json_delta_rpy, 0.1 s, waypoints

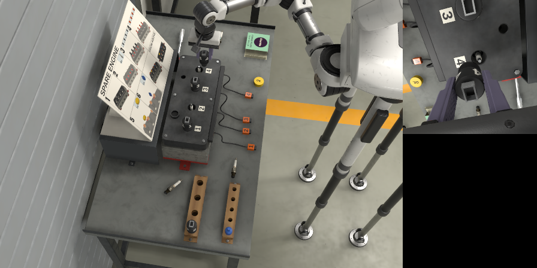R 700 -101 251, 1 0 -100, 100 0 1, 35. Base. Camera 531 1017 1681, 8 -48 -87, -99 -16 0

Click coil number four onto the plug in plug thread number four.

{"arm": {"position": {"x": 19.5, "y": 1.2, "z": -7.0}, "rotation": {"roll": -0.1, "pitch": 0.2, "yaw": -0.2}, "grip": 0.23}, "base": {"forward": -0.1, "left": 0.4, "turn_left": 0.0}}
